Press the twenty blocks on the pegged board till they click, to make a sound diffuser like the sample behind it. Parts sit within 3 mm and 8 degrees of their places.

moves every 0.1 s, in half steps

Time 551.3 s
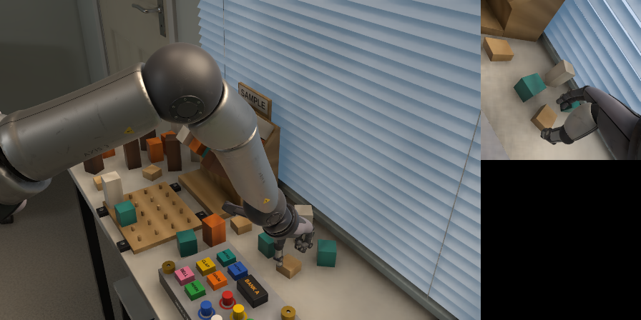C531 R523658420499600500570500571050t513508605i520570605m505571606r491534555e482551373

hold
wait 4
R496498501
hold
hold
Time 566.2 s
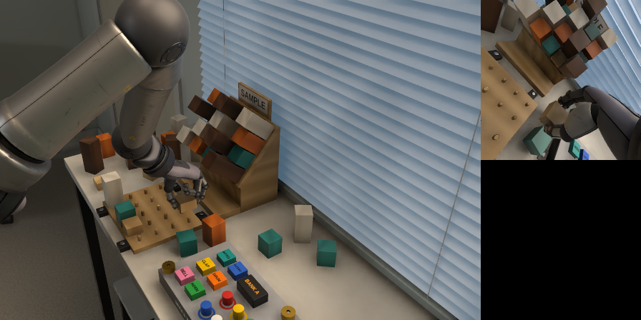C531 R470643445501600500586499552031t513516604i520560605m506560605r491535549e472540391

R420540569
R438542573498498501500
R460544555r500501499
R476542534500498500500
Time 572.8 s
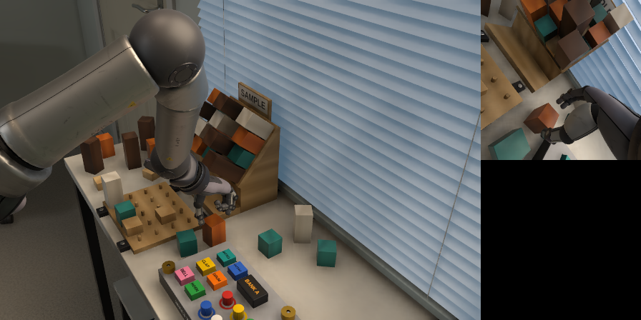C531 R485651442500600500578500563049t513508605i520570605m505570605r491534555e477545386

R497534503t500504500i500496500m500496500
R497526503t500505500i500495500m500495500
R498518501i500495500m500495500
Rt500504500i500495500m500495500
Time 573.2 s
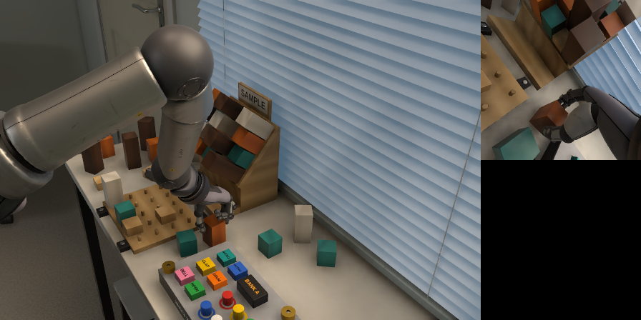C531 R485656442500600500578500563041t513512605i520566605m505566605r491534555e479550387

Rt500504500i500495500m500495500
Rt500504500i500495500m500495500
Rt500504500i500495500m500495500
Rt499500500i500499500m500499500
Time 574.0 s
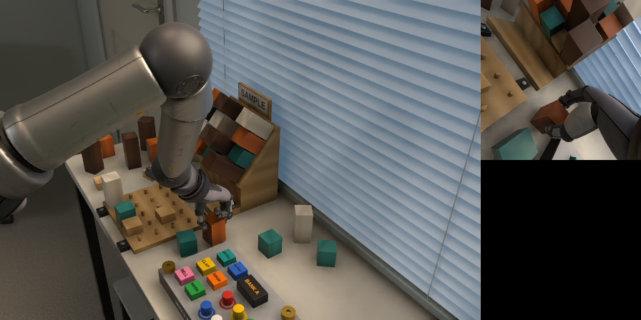C531 R485655442500600500578500563032t513516605i520561605m506561605r491534554e478548387

R481410508500502500500t501516497i499491499m499492498r500500498
R461396516r500500498
R439396526500504500500r500500498
R414412536499506498500i499491498r500500498e423428523
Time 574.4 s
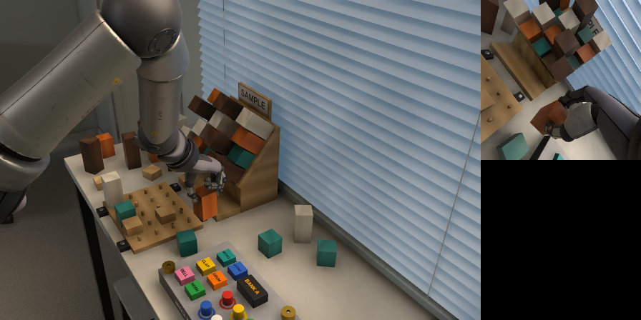C531 R479637445500600500579500562031t513516605i520560606m505560605r491534551e468533385

R396436543499506498500e427450540
R384466547499506498500r500501498
R379486551500508500500
R376498553500508500500
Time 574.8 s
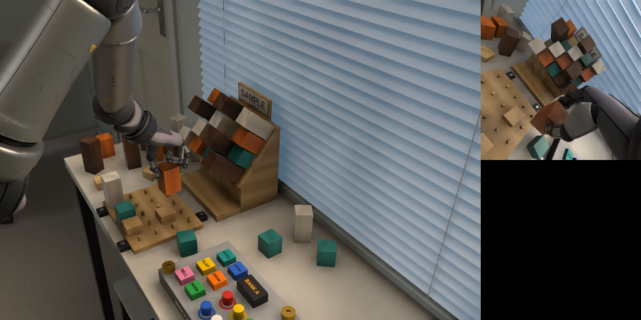C531 R459629453501600500581499558031t513516605i519560606m505560605r491535549e456526394

R378504552500508500500t501517496i500492498r500501498
R384508547498506501500
R397508541498506501500
R419508534
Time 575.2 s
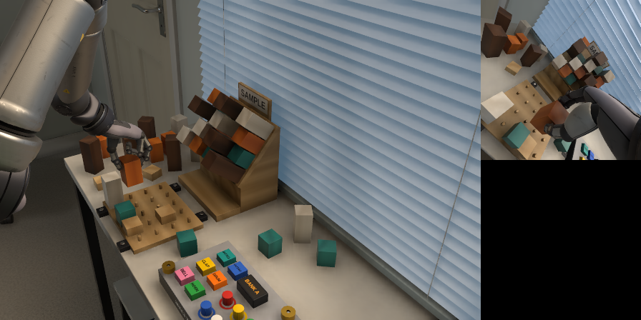C531 R438630461501600499584500554031t513516605i520560605m505560605r491536547e445528408

R442508523e482522538
R466508515e504524525
R485510507e515522516
R497508503e512516508
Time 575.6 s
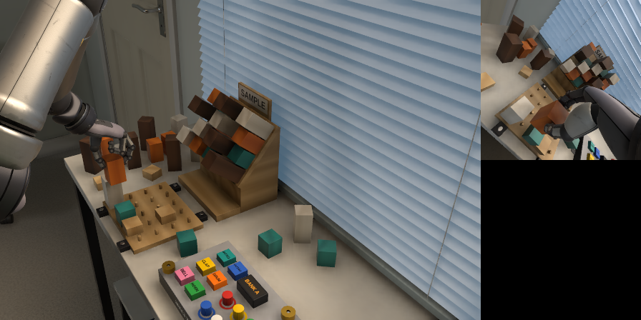C531 R430631464501600499584500554031t513516605i520560605m505560605r491536547e444532414

R500506500
hold
R500500500500502500500
R500500500
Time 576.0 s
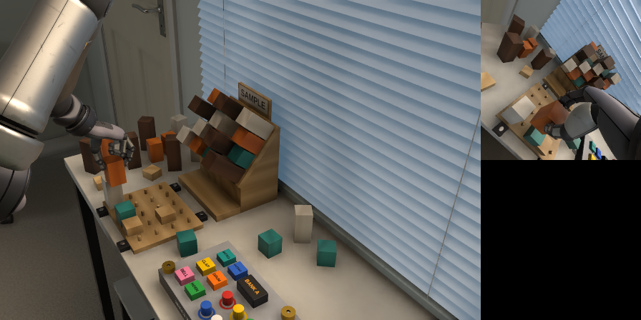C531 R430632464501600499584500554031t513516605i520560605m505560605r491536547e445533414

hold
hold
R498504501503500500500e507508502
R498510501504502502500e515516506
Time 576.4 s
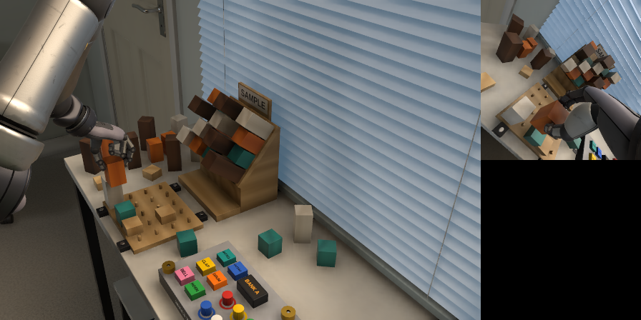C531 R430633464500600500585500553031t513516605i520560605m505560605r491536547e445533415

R498520501504502502500e524528511
R498530501e529540517
R498546501e538560526
R500560500e541576529
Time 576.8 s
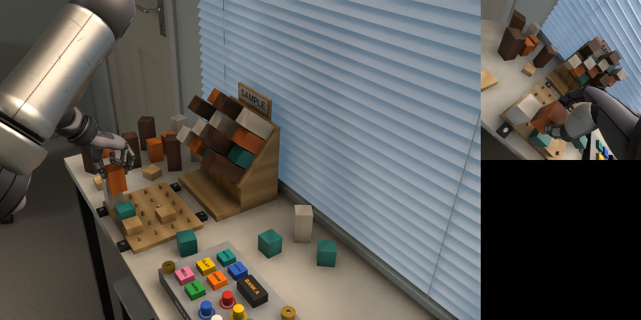C531 R430639465500600501585500552031t513516605i520560605m505560605r491536547e450540417

R500562500e538578526
R500554500e529570520
R499538498e524554511
R499526498e516540507
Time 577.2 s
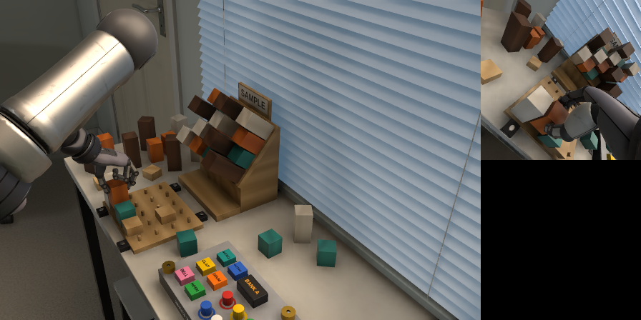C531 R430648465500600501585500552031t513516605i520560605m505560605r491536547e456553421

R498516501e517532502
R500510500e516528500
R500508500
R499506498
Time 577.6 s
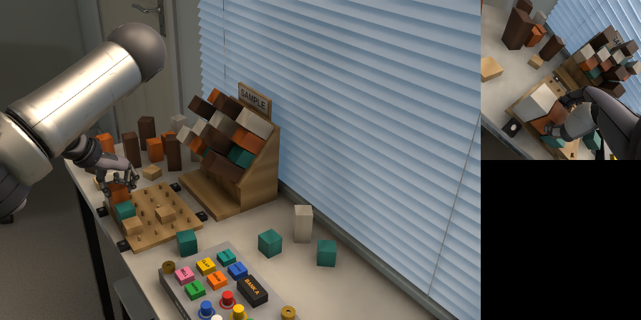C531 R430651465500600501585500552031t513516605i520560605m505560605r491536547e459558422

R497508500t502516496i499492498
R497506500
R500504500
hold
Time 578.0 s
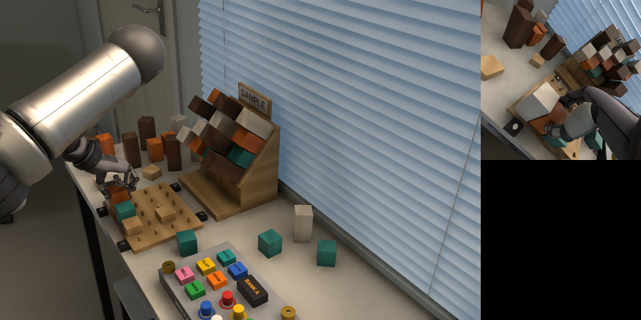C531 R430652465500600501585500552031t513516604i520560605m505560605r491536547e459559422

R500500500
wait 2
R500504500t503526493i498487497m500488496r500500501
R500510500t504535486i498482494m500483493
R500516500t504536486i498481494e501518504
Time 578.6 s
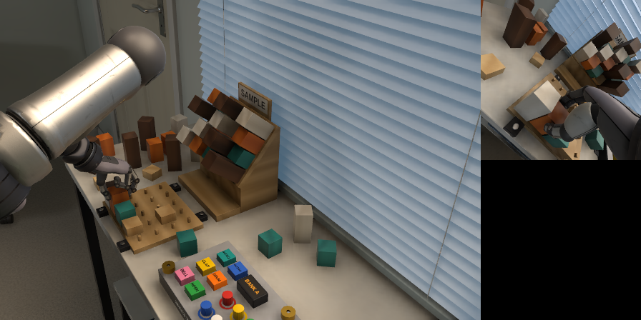C531 R430653465500600501585500552030t514517604i520560605m506560605r491536548e459559422

R498520501t503536485i498480493m499482493e504524505
R500522500r500500499e510532502
R500524500e511534501
R500524500
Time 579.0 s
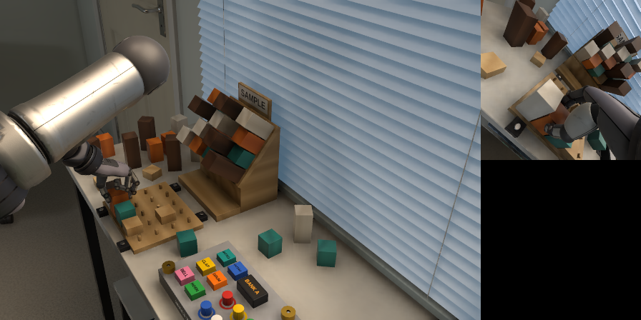C531 R430654465500600502585499552029t513517604i519559605m505559605r491536547e460563423

R500520500i499482494
R499508498
R499496498
R500494500
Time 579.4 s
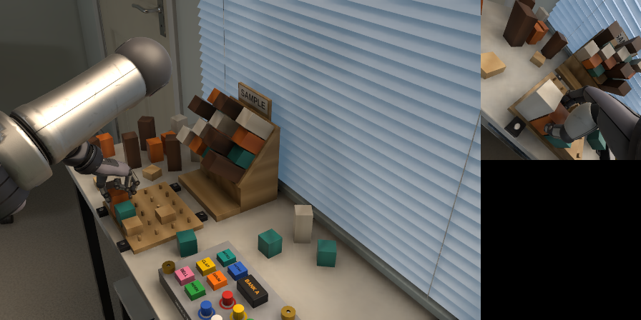C531 R430654465500600501585500552030t513516604i520559605m505559605r491536547e461564422

R500494500500500500500
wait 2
R499498498t501520495i499491498m500491497
R499500498t500501500i499500500m500499500
Rt500499500i500501500m500501500
R499496498t500498500i500503500m500503500
